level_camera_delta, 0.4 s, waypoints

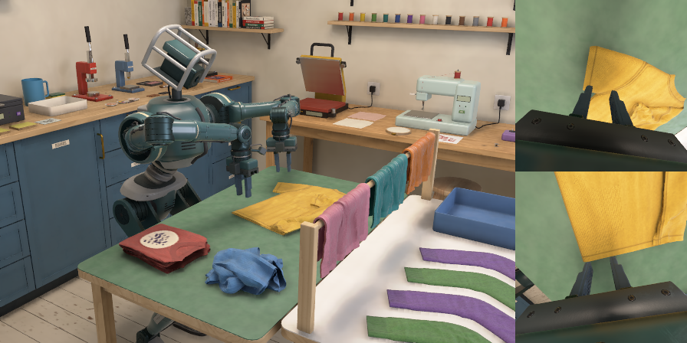R -45 668 1683, 6 100 -5, 71 -8 -70, 32. L 102 666 1931, 9 99 -5, 97 -10 -23, 32. Base. Camera 1534, 0 33 94, 100 0 0

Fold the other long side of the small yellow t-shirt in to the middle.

R475518520506500507500 L478522520505499509500
